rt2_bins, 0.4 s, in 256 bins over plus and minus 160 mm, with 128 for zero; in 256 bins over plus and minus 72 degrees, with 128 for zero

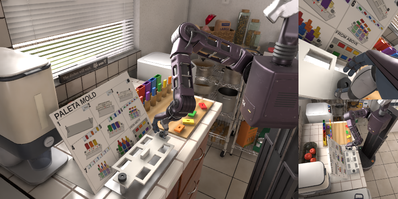R 435 -15 77, 0 1 -100, 66 -75 -1, 35, tips 14 13 105, 20 61 105, 5 61 106, -9 34 54, -18 32 50. Base. Camera 473 739 643, 2 -88 -48, -100 -4 3

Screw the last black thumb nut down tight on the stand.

0 127 127 128 128 128 167 169 128 127 128 128 122 128 128 123 128 128 127 129 128 128 128 128 128 128
